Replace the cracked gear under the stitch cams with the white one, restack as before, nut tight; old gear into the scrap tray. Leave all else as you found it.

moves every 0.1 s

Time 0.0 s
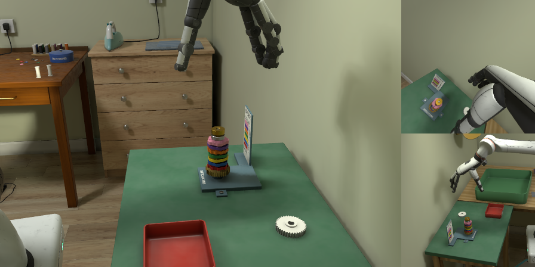C523 R511542434500600500597500525136t521485675i530648677m506649678r482650673l460647646e386501388

R500500499
B495500500
B481500500
B465500500
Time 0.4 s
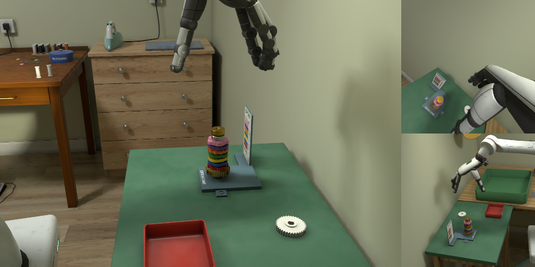C523 R507543433499600500597501525136t521485675i530649677m506649678r482650673l460647646e383501388

B455500500
B456500500
B465500500
B481500500
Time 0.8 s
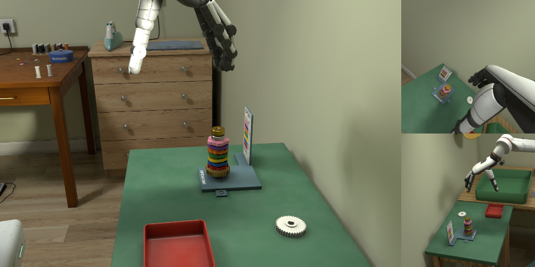C523 R489542428500600500597500525136t521484675i530649677m506649678r482650673l460647646e365501383

hold
hold
hold
hold
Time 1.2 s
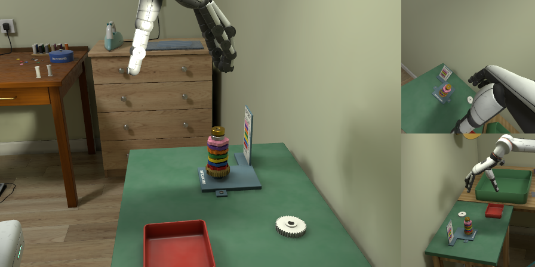C523 R490542429500600500597500525136t521484675i530649677m506649678r482650673l460647646e364501383

hold
hold
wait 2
Ri501500500r500497501
Ri502500500m501500500r500465500l501486506
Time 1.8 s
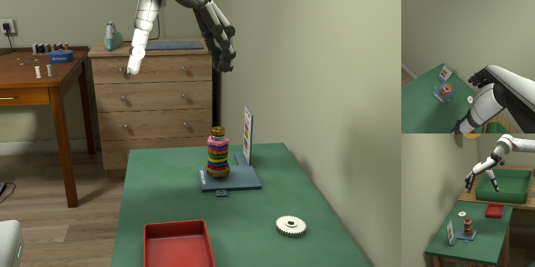C523 R490542429500600500597500525136t521484675i530648677m506649678r482649673l460647646e364501383

Ri503500500m502500500r501423476l505444506
Rm503500500r503419439l510414476
Rr503449431l508430440
Rr502485453l504468439
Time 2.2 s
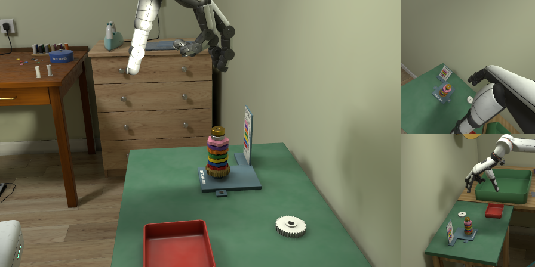C523 R490542429500600500597500525136t521484675i533648677m509649678r485558616l469558622e364501383

Ri501500500r501498483l501496468
Rl501500492
R500500500t500503501i500494501m500497500r500501494l501501494
R502503502500502500500t500509501i500488501m500491500
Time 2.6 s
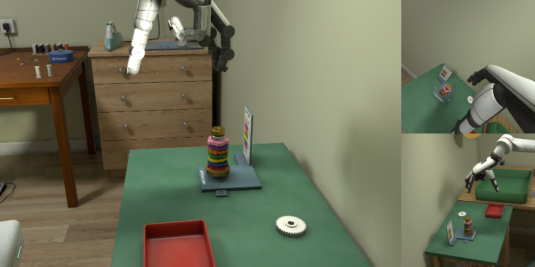C523 R490542429500600500597500525136t521485675i534646678m509649678r486557598l470554588e364501383

R505507504500504500500t500511501i500486500m500488500
R508512507500505500500t500511500i500489500m500488500
R511516509500507500500t500511500i500489500m500488500
R513519512500509500500t500512500i500487500m500488500
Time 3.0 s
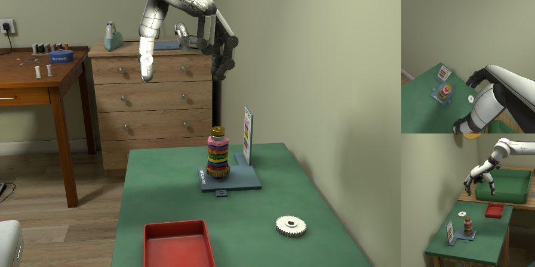C523 R493547432499600500599501517110t522500677i533629678m509633678r486557594l470555585e367500383

R514521513500510499500t500513500i500488500m500488500
R515523513500510499500t500512500i500488500m500488500
R515523513500510500500t500511500i500488500m500488500
R515523514500511500500t500510500i500488500m500488500
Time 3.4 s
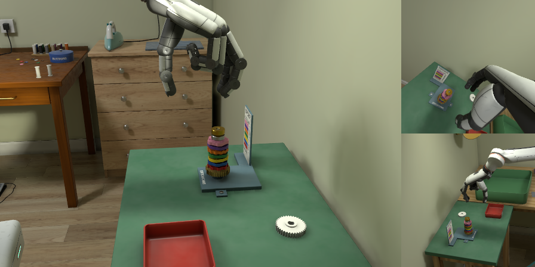C523 R500557438499600500600501502079t521515677i533613678m509617678r486557594l470555585e375500386

R515522514500511499500t500510500i500488500m500488500
R515522513500510499500t500510500i500495500m500488500
R514521512501509499500t500510500i500495500m500490500
R512518510501508499500t500509500i500496500m500495500
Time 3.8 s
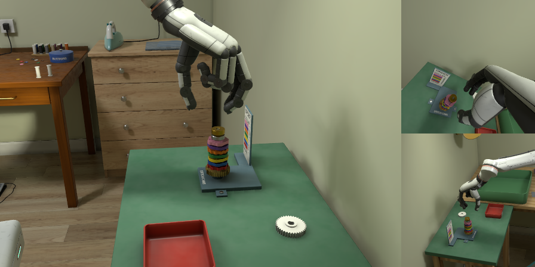C523 R506567444499600500599501486053t521527677i533602678m509602678r486557594l470555585e384500391

R509514508500507499500t500502499m500498499
R506509506500505500500t501515497i499490498m500491497r500500497l500501497
R504505503500503500500t500502500i501500500m500499500r500500501l500501500
R502502500t500509499i500496499m500497499r500500499l500500499
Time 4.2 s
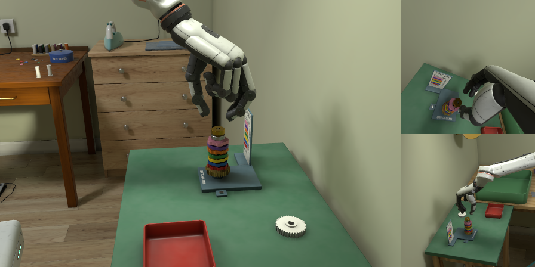C523 R510572447500600500598500478034t522539675i533594677m509595676r486557592l469556583e389501394

Rt499495502i501505501m500504502r500500502l501499502
hold
Ri500504501r500500501
Rt500498500
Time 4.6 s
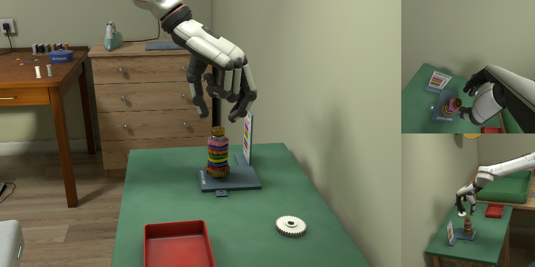C523 R510572447500600500598500478044t521534677i534599678m509599678r486557594l470555585e389501394

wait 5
R499499499
hold
hold
R499499499500501500500
R499500499500509500500
R499503501500519500500
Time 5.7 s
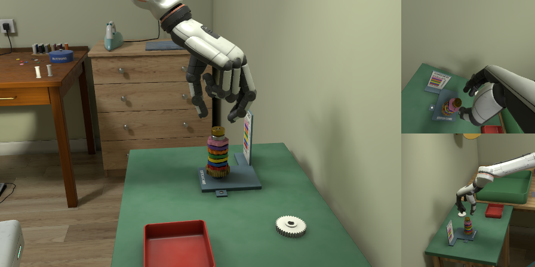C523 R510572446500600500596500473044t521534677i534599678m509599678r486557594l470555585e390501395

R499506502500530500500
R499508502500539500500
R500509503499543500500
R500509503499542501500
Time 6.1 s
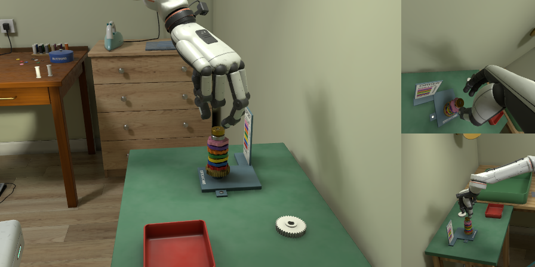C523 R510575447501600501569500428044t521534677i534599678m509599678r486557594l470555585e400504404

R499508502499534501500
R499507502499525501500t500503500i500497500m500497500
R499505501500519501500t501506499i500496499m500497499r500500499l500501499
R500505500500515501500t500502500i500497500m500498500r500501500l500501500
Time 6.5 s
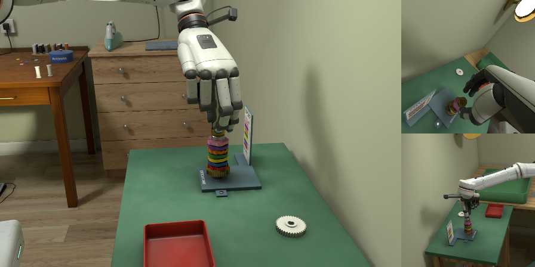C523 R509578449501600500533500406039t521536676i534597678m509597678r486557594l470555585e412511414

R499504498500513501500t500506499i500497499m500497499r500500499l500500499
R499505499500513501500t501511498i499494499m500494499r500500496l500500496
R499505499500513501500t500499500i500501500m501500500r500499500l501500500
R500506499500512501500r500500502
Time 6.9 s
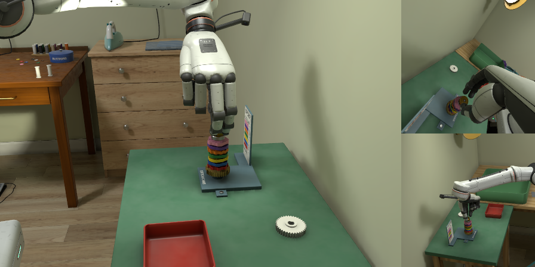C523 R509580449500600500514500401027t522544675i533592677m509592677r486557591l470556582e418515418

R500505499500512500500m500504501l500500502
R499504499500511500500t500500501i500498501m500498501l500500501
R499502498t500508500i500492500m500491500
R500500498500502500500t500511500i500488500m500489500
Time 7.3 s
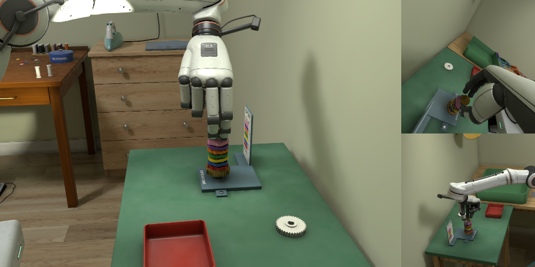C523 R509582449500600500499500400031t522540677i534593678m509592678r486557594l470556585e422519420

Rt501510498i499495499m499495498r500500498l500500499
R499500499t502522493i498492497m499493496r500500496l501500496
Rt504536486i497486494m499487493r500500496
Rt504538484i498483493m499486493r500500496l501501496
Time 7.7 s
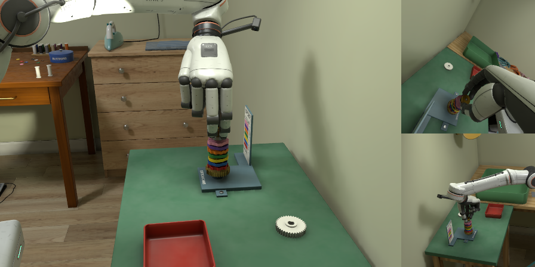C523 R509582449500600500499500400019t521546676i533588677m508585676r486557591l470556581e422519420

Rt504539484i498480493m499485493r500500496l501501496
Ri497480493r500500496
Rm500485494r500501496l500501497
Rr500501496l500501497
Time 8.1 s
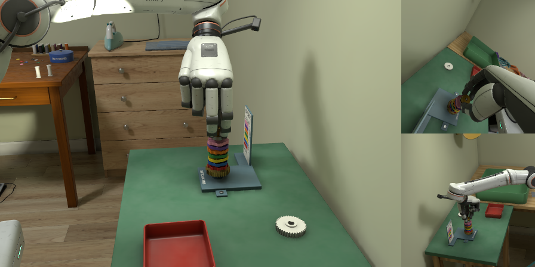C523 R510582449500600500499500400017t521547676i534587677m508584676r486557586l470557577e422519420

R499498497500497500500t504537485i497482493m500487494r500501496l500501497
R499499497500484500500t504536486i497483494m500488495r499501496l500501497
R499499497500470500500t503534487r499501497
R500498497500462500500t502533488i497484495m500489496r499502498l500501498
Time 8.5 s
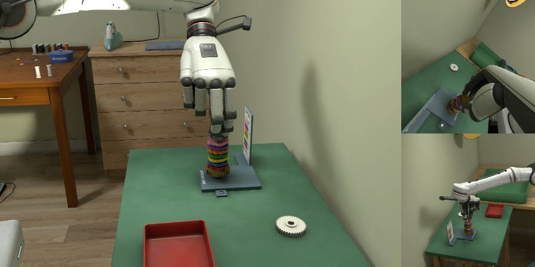C523 R509582449500600500522500402017t523546676i533587677m508583676r486558581l469559573e416514416

R500498497500458499500t501532488m500490496
R500498497500456499500i498485495r500502499
R499498498501454499500t501531489m500491496r500502499
R499498498501453499500t501530489i498486495m500492496
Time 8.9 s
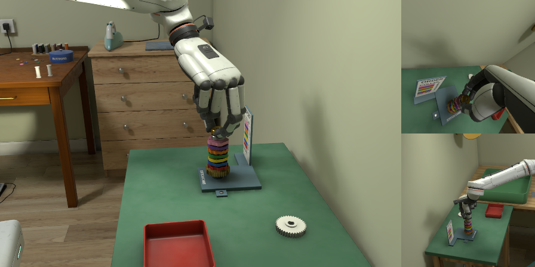C523 R509582449498600499577501436017t522546676i534587677m508583676r486560580l469559572e400504404

R500498498501455498500t500529489
R500498498501456498500t500528490i497487495
R500498498501462498500
R500498498502468499500t501529489i497485495m500490496
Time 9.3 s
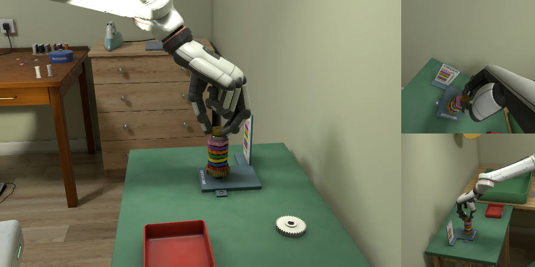C523 R509582449499600499600501494018t522547676i534588677m508584676r486561579l469559572e389501394

R500498498502472499500t501531489
R500498498501475499500t501527490i498486495
R500498499501483499500t500512497i499494498m500496498
Rt500499500i499500500m500500499
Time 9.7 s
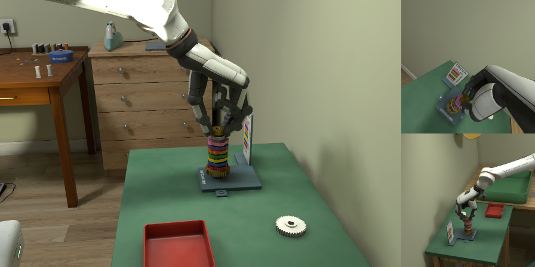C523 R509582448499600499596501529018t522547676i534588677m508584676r486561579l469559572e387500392

Rt500499500i500501500m500501500
R500498499501500499500t500499500i500502500m500502500
Rt500499500i500502500m500502500
Rt499496499i500504500m500505500r500500501l500500501
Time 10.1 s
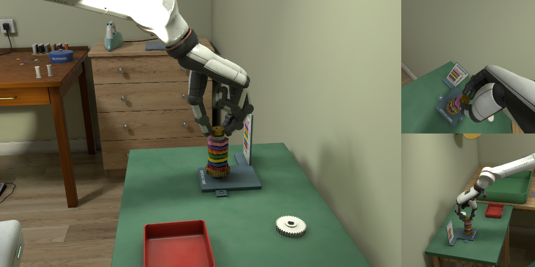C523 R509582448500600500595500530023t523544676i534590678m508587676r486561579l469559572e387500391

Rt499489500i500510500m500511501r500497504l500499502
Rt499484500i500515500m501516501r500497509l501497508
Rt500486500i500513500m501515501r500500506l501498505
Rt500492500i500507500r500499504l502497505
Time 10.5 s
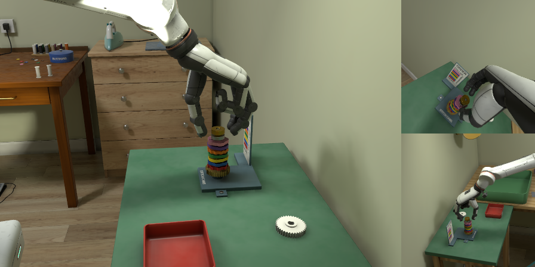C523 R509582448500600500595500530054t521529676i534605678m509603677r486558587l469556578e387500391

Rr500500503l501498504
hold
Rm500501500r500500503
R500500499r500500503l500501502
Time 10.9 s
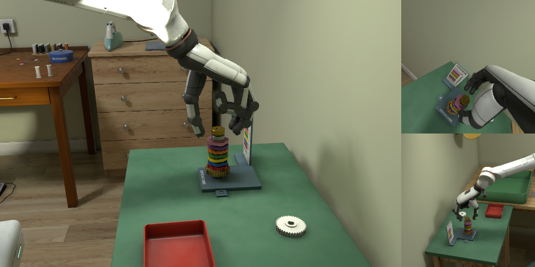C523 R509582449500600500595500530060t521526676i534607678m509607678r486558590l470554582e387500391

R510499496500506500500
R524499491500514500500r500499502l500501502
R529499489500518500500
R527500491500518500500
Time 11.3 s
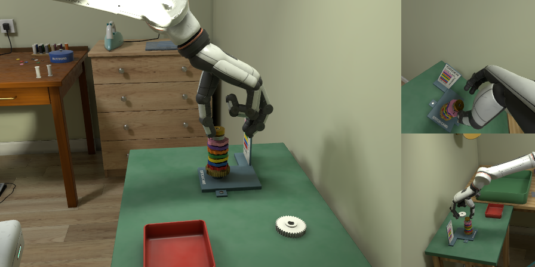C523 R518582446499600500599501513063t520523676i534607678m509607678r486557593l469556584e393501394

R521499498500518499500
R517499507499519499500t503506500
R507498514499518499500t506506500
R496499519500515499500t509504501
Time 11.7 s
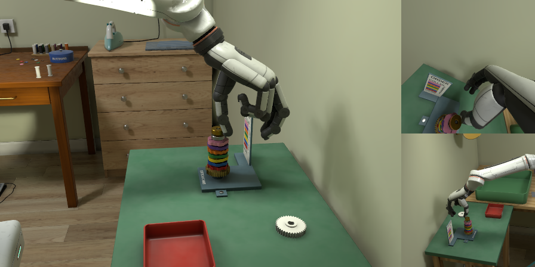C523 R525582446500600500599500487055t515530675i534607678m509607678r486557594l470556585e400503399

R484499516500510500500t510498501
R477500508t506493501
R477500497t502490501
R481500486t497489501
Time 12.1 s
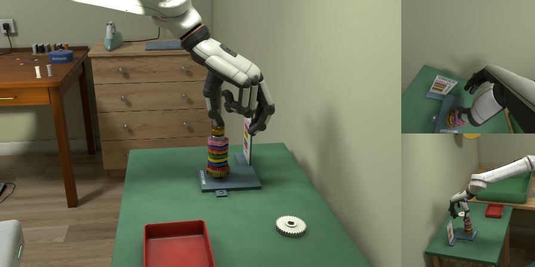C523 R518581451500600500598500478055t529531676i534607678m509607678r486557594l470556585e397503399

R491500479t494491501
R501500476t491495500
R512499481t490502500
R519499489t493507500
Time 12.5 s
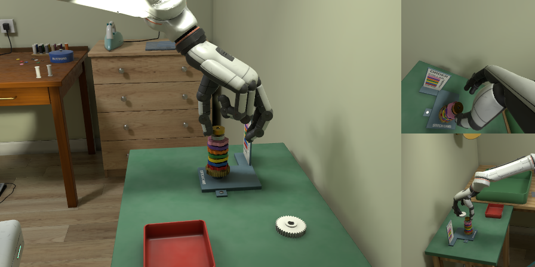C523 R517582443500600501598500478071t521515677i534607678m509607678r486557594l470556585e394502396

R520499501t497510500
R517499512t502511500
R508499520t505510499
R497499524t509506500
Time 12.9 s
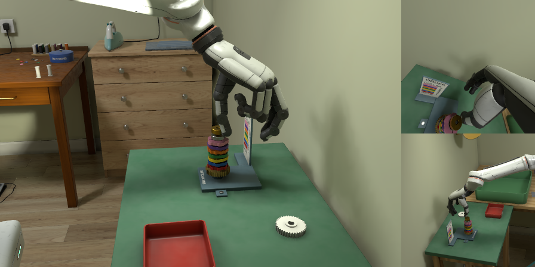C523 R525581446499600500598501479055t512530676i534607678m509607678r486557594l470556585e401504399

R486499520t511499501
R478500510t509494501
R476500497t505489501
R479500486t499486501
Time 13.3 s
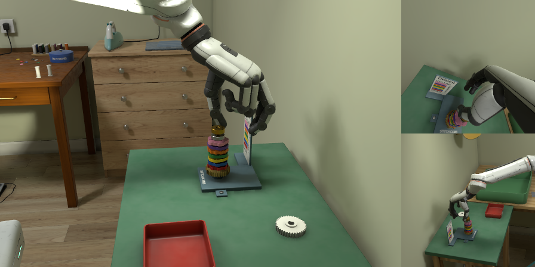C523 R518581451500600500598500478051t530535676i534607678m509607678r486557594l470556585e397503399

R490500479500500500500t494487501
R500500476t490492501
R504500482t489500500
Rt491506500
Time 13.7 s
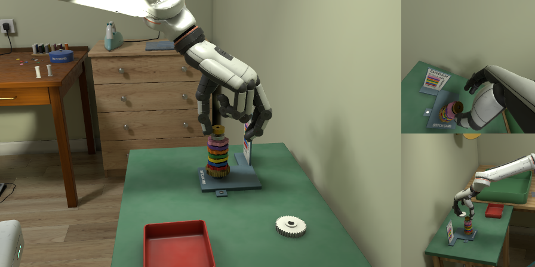C523 R516581443500600500597500478069t523517677i534607678m509607678r486557594l470556585e393502396

Rt495508500
Rt498507500
R500499499t500505500
R507499498t501504499
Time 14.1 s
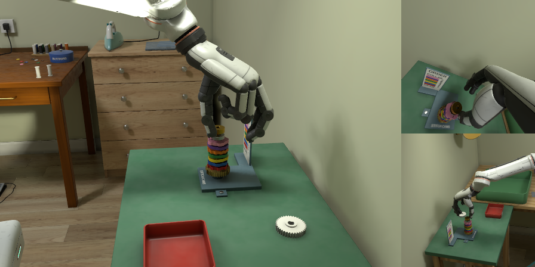C523 R517581442500600500598500478061t517525677i534607678m509607678r486557594l470556585e394502396

R516499497t502503499
R519499503t503503500
R517499511t505504500
R507499519t506503500
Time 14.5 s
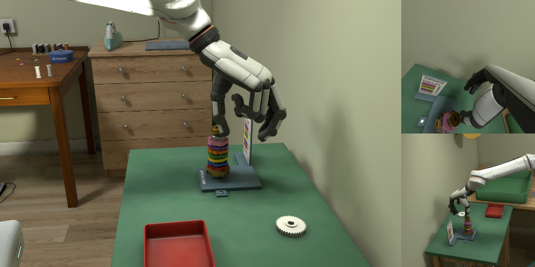C523 R524581444500600500598500478058t516528676i534607678m509607678r486557594l470556585e400503398

R497500523t508500500
R486500518t507496501
R478500510t505492501
R477499497t501489502
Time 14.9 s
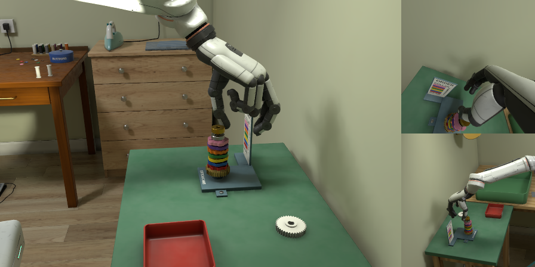C523 R520581451500600500598500478052t527534676i534607678m509607678r486557594l470556585e399503400

R480500486t497489502
R490500479t494491501
R501500476t491496500
R511500481t491502499
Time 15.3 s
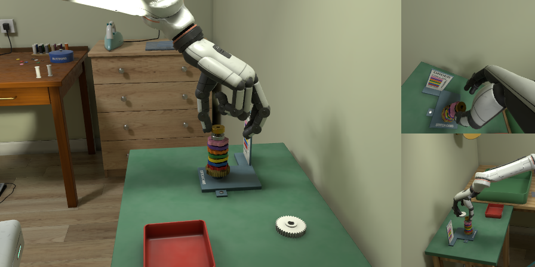C523 R516581445500600500598500478069t525517677i534607678m509607678r486557594l470556585e394502396

R519499488t493507499
R520499501t497510499
R518499511t502511500
R508499519t505509500
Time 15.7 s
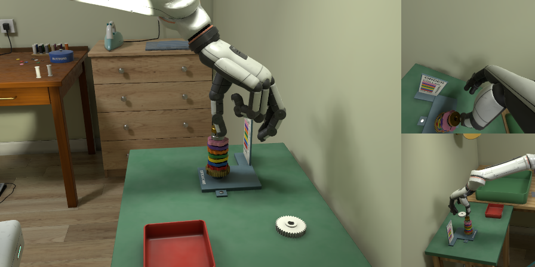C523 R524581444500600500598500478061t512524676i534607678m509607678r486557594l470556585e400503398

R498499523t509505500
R486500519t509499501
R478500511t508493501
R476500498t504489502
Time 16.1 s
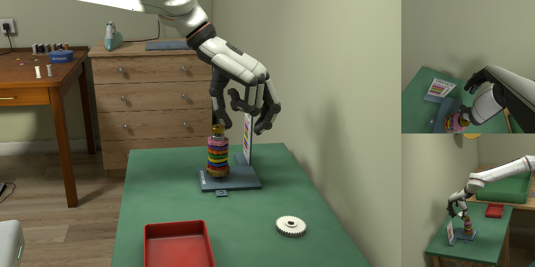C523 R521580451500600500598500478048t526538675i534607678m509607678r486557594l470556585e399503400

R480500487t499486502
R490501479t494487501
R500501475t491493500
R511501480t493501500
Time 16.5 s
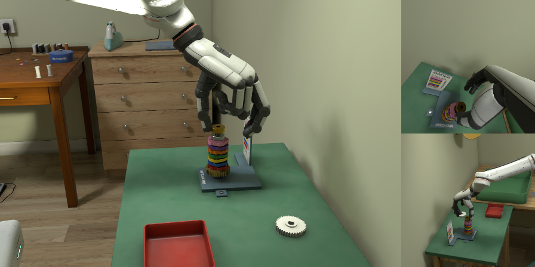C523 R516581445500600500598500478069t524517677i534607678m509607678r486557594l470556585e393502396

R519500489t495505500
R520499501t499507500
R517500511t502507500
R508500519t504506500
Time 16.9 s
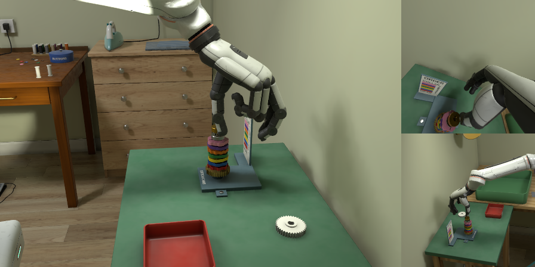C523 R524581443500600500598500478061t514524676i534607678m509607678r486557594l470556585e400503398

R498500523t508503500
R486500519t507497500
R478500510t505493501
R476500497t500490501
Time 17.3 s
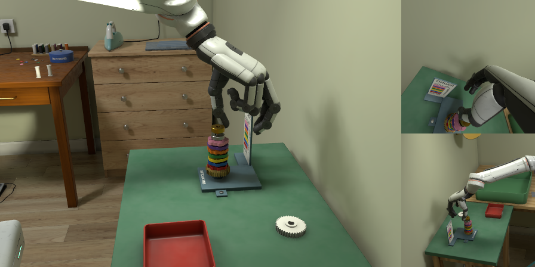C523 R520580451500600500598500478055t526531676i534607678m509607678r486557594l470556585e399503400

R480500487t497492501
R483500485t495495500
R484500489t495500500
R488500495t497502500
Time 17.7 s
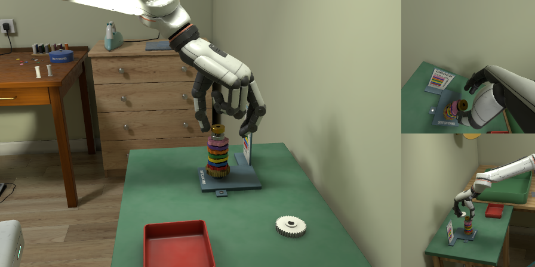C523 R513581447501600500598500478064t522522677i534607678m509607678r486557594l470556585e392501396

Rt499503500
hold
R500499499
Rt500502500i500499500m500499500
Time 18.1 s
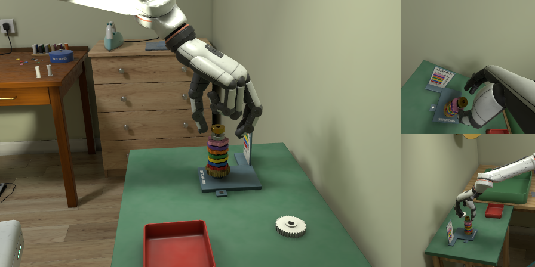C523 R512581447500600500598500478061t522525677i534607678m509607678r486557594l470556585e391501395

R497499500t500507500i500493500m500493500
R495499503
R494498504t500504499i500499500m500499500r500500499l501500499
R495498504i500500501m500499500r500500501l501500500
